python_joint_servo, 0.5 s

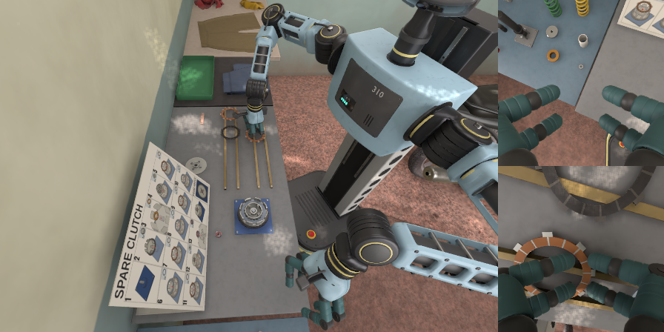R joints 70 83 -101 133 -114 70 -29, 310 -288 704, 0 0 -100, -11 -99 0, 11, tips 19 -13 109, 19 14 109, -19 14 109, -19 -13 109. L joints 102 77 -99 117 -109 76 -48, 511 348 895, 45 12 -89, 1 -99 -12, 41, tips 19 28 113, 19 -28 113, -19 -28 113, -19 28 113. Torso joints 578. Base. Camera 653 348 1450, -27 -52 -81, -91 42 4
right.servo_j([1.224, 1.448, -1.769, 2.330, -1.994, 1.214, -0.498])
right.gripper.move(0.011)
right.move_thumb(0.019, -0.013, 0.109)
right.move_index(0.019, 0.014, 0.109)
right.move_middle(-0.019, 0.014, 0.109)
right.move_ring(-0.019, -0.013, 0.109)
left.servo_j([1.784, 1.336, -1.727, 2.039, -1.905, 1.319, -0.841])
left.gripper.move(0.041)
left.move_thumb(0.019, 0.028, 0.113)
left.move_index(0.019, -0.028, 0.113)
left.move_middle(-0.019, -0.028, 0.113)
left.move_ring(-0.019, 0.028, 0.113)
torso.move(0.578)
base.move(0.000, 0.000, 0.000)

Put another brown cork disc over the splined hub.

right.gripper.move(0.000)
right.move_thumb(0.019, -0.009, 0.108)
right.move_index(0.019, 0.008, 0.108)
right.move_middle(-0.019, 0.007, 0.107)
right.move_ring(-0.019, -0.007, 0.108)
left.servo_j([1.784, 1.335, -1.727, 2.038, -1.905, 1.319, -0.841])
left.move_thumb(0.019, 0.029, 0.113)
left.move_index(0.019, -0.029, 0.113)
left.move_middle(-0.019, -0.029, 0.113)
